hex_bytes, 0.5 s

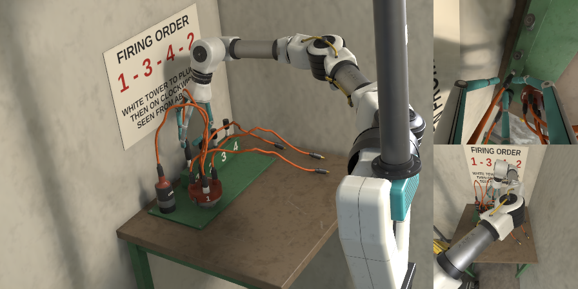R -213 964 1791, -34 94 -3, 64 21 -74, 34, tips 0 -23 199, 20 12 199, -21 11 200. Base. Camera 1125, -6 48 87, 99 13 0

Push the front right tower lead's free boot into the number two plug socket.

A129334887588E7822CDA800800800800800800800800800800800800
